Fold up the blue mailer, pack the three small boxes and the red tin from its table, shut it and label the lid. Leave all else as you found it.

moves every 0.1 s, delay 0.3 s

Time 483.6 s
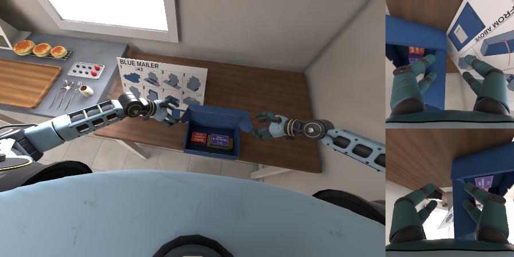C566 R571647321451575544444512418051t518466631i519533631m481533631r481467631e625564239 L480647336561575527473488595051t519534631i519466631m481467631r481534631e390585274 E506566

Lm500498500
L502499499501503497500
Rm500503500
hold
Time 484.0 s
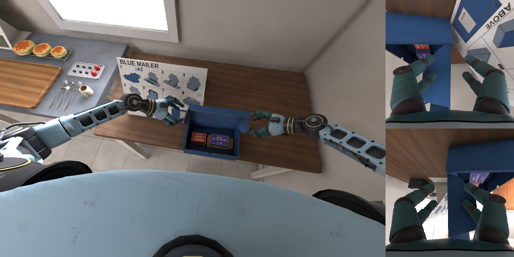C566 R566648323432564536463512408051t518466631i519533631m481533631r481467631e623571241 L485648336575564514493487599051t519534631i519466631m481467631r481534631e392587276 E506566

R499499499500500500500
hold
Lm500497501
R496501502501494505500 L504501500500505496500
R489503506504483513500 L511503502500513490500
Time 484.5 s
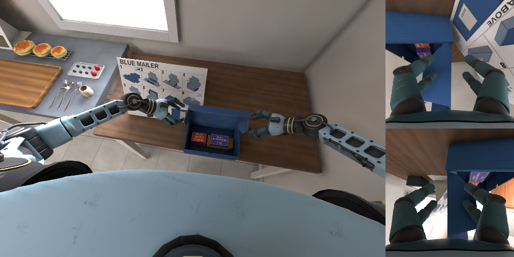C566 R566648323431563536464513408051t518466631i519533631m481534631r481467631e622572241 L485647336577563513494487599051t519534631i519466631m481467631r481534631e393588276 E506566

R481503510505478518500 L520503503500518485500
R473501511505482516500 L526502504500518485500
R472500509503489510500t500505500i500495500m500496500r500505500 L529500502500514488500t500495500i500505500m500505500r500495500
R475499505m500495500e491509513 L528500499500509492500m500505499
